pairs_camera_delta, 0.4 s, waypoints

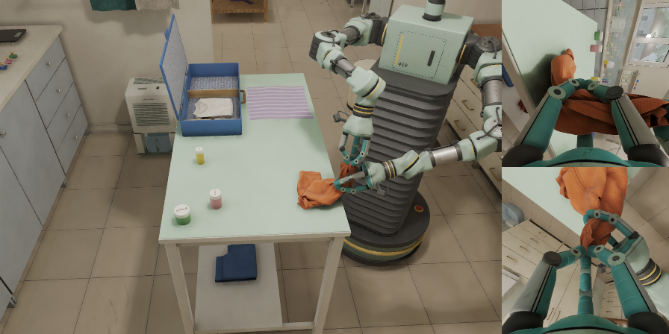R 317 -20 1272, -13 92 38, 98 6 19, 1, tips 0 -8 147, 7 5 148, -7 5 147. L 293 55 1339, -95 27 12, -20 -28 -94, 0, tips 0 5 147, 6 -3 148, -4 -4 149. Base. Camera 1855, -1 -75 -66

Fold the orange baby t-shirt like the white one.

R: position x=+19 y=+17 z=+18 rotation rx=+0.0 ry=+0.0 rz=-0.1 grip=+45 thumb thumb_x=+0 thumb_y=+32 thumb_z=-24 index index_x=-38 index_y=-23 index_z=-38 middle middle_x=+36 middle_y=-22 middle_z=-37 | L: position x=+19 y=+16 z=+17 rotation rx=+0.1 ry=+1.2 rz=-1.9 grip=+56 thumb thumb_x=+0 thumb_y=-33 thumb_z=-25 index index_x=-39 index_y=+23 index_z=-41 middle middle_x=+39 middle_y=+24 middle_z=-43 | base forward=+0 left=+0 turn_left=+0.0
